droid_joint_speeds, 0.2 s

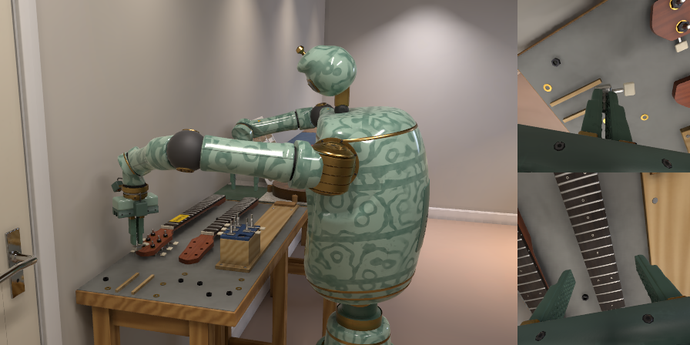R joints 115 71 -119 90 -112 93 -100, 470 -474 102, -1 0 -100, -100 3 1, 76. L joints 107 20 -116 68 132 -86 27, 590 153 99, 1 0 -100, -67 -75 -1, 6. Torso joints 325. Base. Camera -90 1447 606, 25 -94 -22, -97 -26 1

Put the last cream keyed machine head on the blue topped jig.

[0.00, 0.00, 0.00, 0.00, 0.00, 0.00, 0.00, 0.31, 0.38, 0.25, 0.05, 1.24, -0.12, 0.03, -0.18, 1.00, 0.000, 0.000, 0.000, 0.00]
